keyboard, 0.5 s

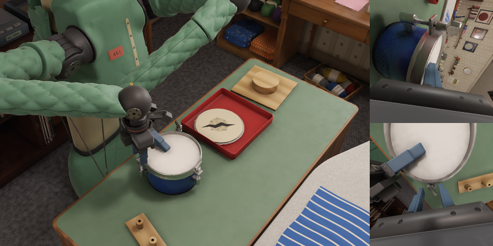R -121 937 788, 0 100 0, 51 0 -86, 36. L -51 961 840, 72 33 -61, 26 -94 -21, 0. Base. Camera 1926, 1 71 70, 100 -1 0

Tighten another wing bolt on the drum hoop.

R> x36
